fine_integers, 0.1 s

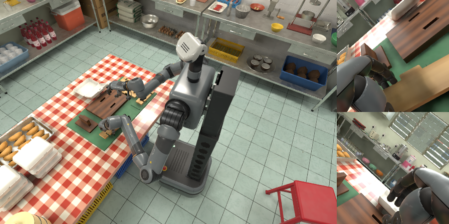R 544 45 972, 42 3 -91, 90 7 42, 25, tips 18 28 122, 25 68 124, 6 70 124, -15 72 121. L 500 221 821, 0 -1 -100, -98 19 0, 52, tips 17 -12 124, 27 -80 125, 6 -80 124, -13 -40 66. Base. Camera -90 713 1920, 21 -57 -80, -93 -38 2
54427,4547,97157,19043,20613,4539,2489,1761,2767,12239,2548,6819,12371,560,6992,12403,-1482,7198,12116,50026,22074,82079,19947,-24179,33,5167,1656,-1167,12354,2655,-7982,12474,560,-7986,12416,-1312,-4022,6575,0,0,0

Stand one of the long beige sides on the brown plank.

53691,4733,100639,17528,20563,5922,3393,1705,2156,12329,2573,7212,12433,560,7273,12469,-1535,7185,12119,51673,19815,85672,18716,-23933,-328,3549,1956,-4467,11653,2555,-6282,12174,560,-6386,12015,-1312,-4022,6275,-18,0,2
